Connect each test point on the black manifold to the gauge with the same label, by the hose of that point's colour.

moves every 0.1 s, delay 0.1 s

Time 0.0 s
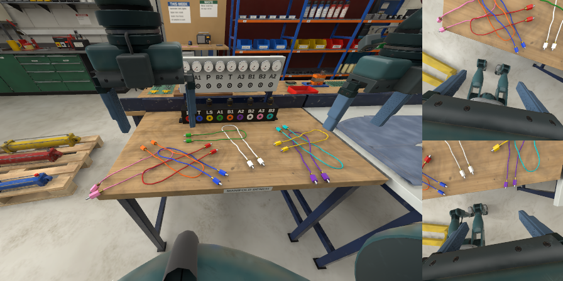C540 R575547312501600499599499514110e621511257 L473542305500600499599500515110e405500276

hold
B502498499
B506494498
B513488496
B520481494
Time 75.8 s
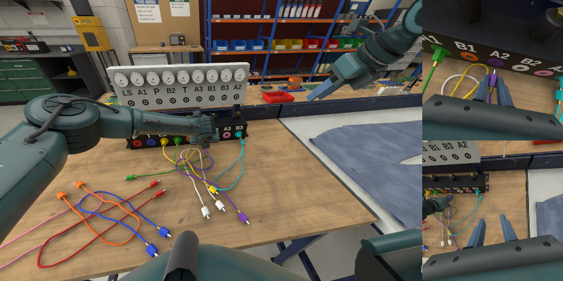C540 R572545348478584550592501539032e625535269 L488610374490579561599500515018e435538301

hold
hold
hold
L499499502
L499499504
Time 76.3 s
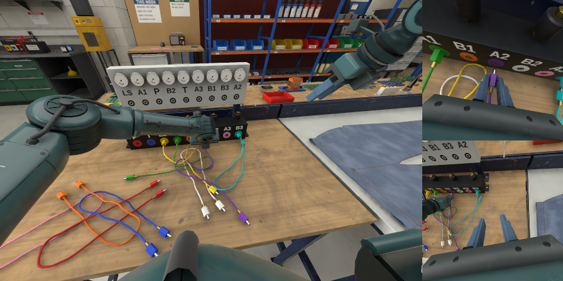C540 R572545348478584550592501539032e625535269 L488610374491579561599500515018e436538301

L499499507501499500500
L499500509
L498500510500499499500
L498500510
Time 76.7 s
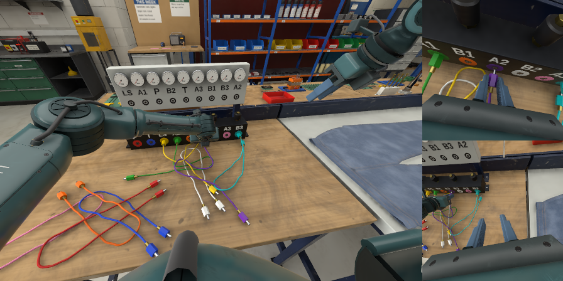C540 R572545348478584550592501539032e625535269 L487610377490578561599500516018e436539301

L499500511501500500500
L498500512
L498501514502500500500
L497501516503500500500
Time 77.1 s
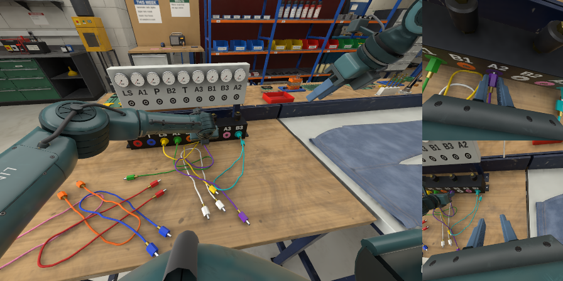C539 R572544348478584550592501539032e625535270 L487610380490579561599500516018e438541302

L497502516
L497502515
L497502516
L497502516504501500500
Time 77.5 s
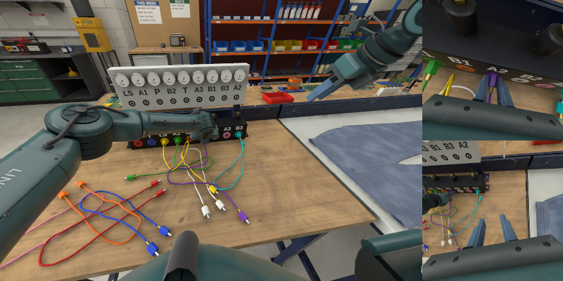C539 R572544348478584550592500539032e625535270 L487610382490579561599500517018e439542303

hold
hold
L498502511503500500500
L498501506502500500500
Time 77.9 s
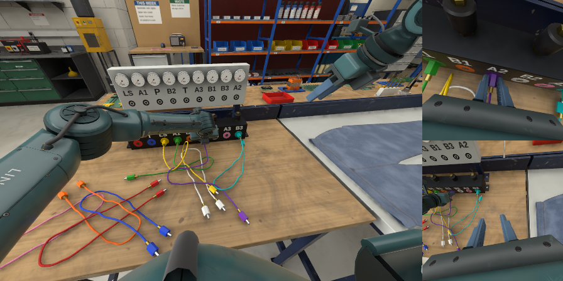C539 R572544348478584550592500539032e625535270 L487610382490579561599500516018e439542303

L499500502501500500500e498495499
L500499498
L500499497
L500499497500500500500
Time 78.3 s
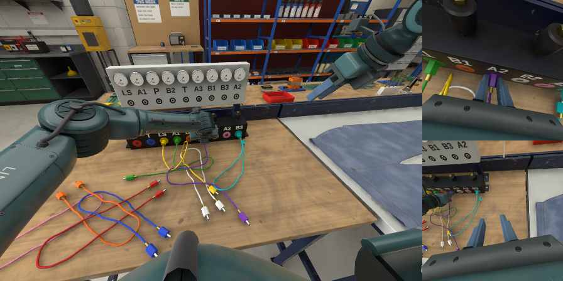C540 R572544348478584550592501539032e625535269 L487610380490578561599500516018e438540301

hold
hold
L500499497500500500514
hold
hold
